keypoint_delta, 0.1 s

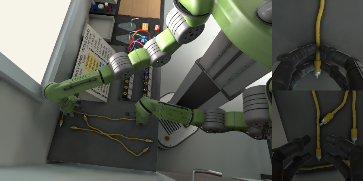R -314 909 260, 6 100 -2, -23 0 -97, 22, tips 18 -19 147, 18 19 147, -18 19 147, -18 -19 147. L 50 961 222, -6 100 0, -2 0 100, 0, tips 19 9 148, 18 -7 148, -18 -11 145, -18 12 146. Base. Camera 1776, 3 92 39, 100 -3 0

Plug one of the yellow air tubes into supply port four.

R500500500501500504498500496t500499500i500500500m500501500r500500500 L501503500501500495500500504t500464474i500548458m500544466r500456466 B500500500
